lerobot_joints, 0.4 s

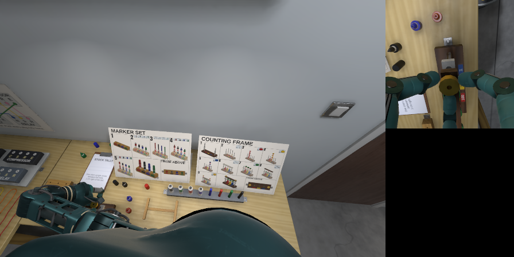R joints -96 40 51 -38 -106 -73, 90 487 955, 0 0 -100, -96 28 0, 29, tips 0 -24 152, 19 11 150, -19 11 151. Torso joints 818. Base. Head 25 52. Camera 98 32 1706, 56 26 -79, 42 -91 0
{"j1.pos": -96.4, "j2.pos": 40.4, "j3.pos": 50.8, "j4.pos": -37.7, "j5.pos": -105.5, "j6.pos": -72.8, "grip.pos": 20, "thumb_x.pos": 0.0, "thumb_y.pos": -24.2, "thumb_z.pos": 151.6, "index_x.pos": 18.9, "index_y.pos": 10.9, "index_z.pos": 150.3, "middle_x.pos": -19.4, "middle_y.pos": 11.2, "middle_z.pos": 150.7, "t1.pos": 818.3, "forward.pos": 0.0, "left.pos": 0.0, "turn_left.pos": 0.0, "pan.pos": 24.9, "tilt.pos": 52.0}

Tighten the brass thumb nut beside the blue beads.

{"j1.pos": -96.0, "j2.pos": 26.5, "j3.pos": 76.0, "j4.pos": -33.8, "j5.pos": -81.0, "j6.pos": -122.3, "grip.pos": 24, "thumb_x.pos": 0.0, "thumb_y.pos": -25.7, "thumb_z.pos": 152.1, "index_x.pos": 22.6, "index_y.pos": 12.8, "index_z.pos": 152.2, "middle_x.pos": -21.9, "middle_y.pos": 12.7, "middle_z.pos": 152.2, "t1.pos": 818.4, "forward.pos": 0.0, "left.pos": 0.0, "turn_left.pos": 0.0, "pan.pos": 24.8, "tilt.pos": 52.0}
